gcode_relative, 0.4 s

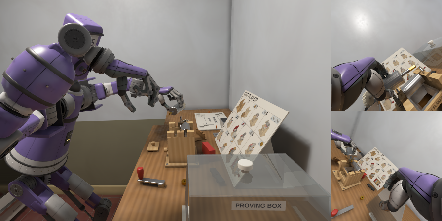R 490 -340 319, 19 9 -98, 89 41 21, 38, tips 15 20 124, 24 73 125, 6 73 125, -10 41 66. L 571 18 220, 57 -14 -81, -77 25 -58, 34, tips 15 -22 124, 24 -70 126, 7 -70 125, -10 -43 56. Base. Camera 604 -874 437, -9 96 -25, 100 8 -6

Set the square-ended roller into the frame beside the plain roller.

T1 G91 G1 X0.0 Y0.0 Z0.0 A0.0 B0.0 C0.0 S38.3
T2 G91 G1 X-4.7 Y-56.8 Z-22.1 A-2.1 B-7.7 C14.7 S19.0
